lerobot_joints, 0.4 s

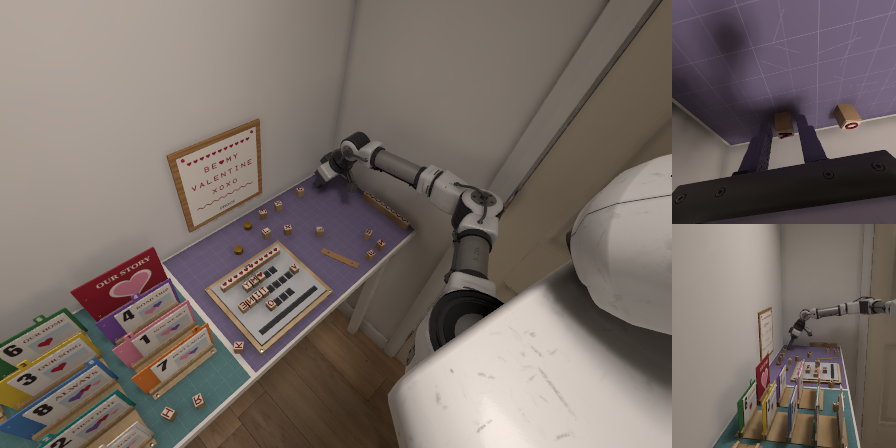R joints 60 88 -98 78 -91 55 2, 896 -192 26, 44 13 -89, -28 96 0, 32. Torso joints 612. Base. Camera 218 287 780, 50 -43 -75, -52 -85 14
{"j1.pos": 60.4, "j2.pos": 88.0, "j3.pos": -97.8, "j4.pos": 78.0, "j5.pos": -91.2, "j6.pos": 54.9, "j7.pos": 2.1, "grip.pos": 29, "t1.pos": 612.4, "forward.pos": 0.0, "left.pos": 0.0, "turn_left.pos": 0.0}

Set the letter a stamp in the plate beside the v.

{"j1.pos": 60.4, "j2.pos": 88.1, "j3.pos": -97.7, "j4.pos": 78.1, "j5.pos": -91.2, "j6.pos": 55.0, "j7.pos": 2.1, "grip.pos": 0, "t1.pos": 612.4, "forward.pos": -0.2, "left.pos": -0.1, "turn_left.pos": 0.0}
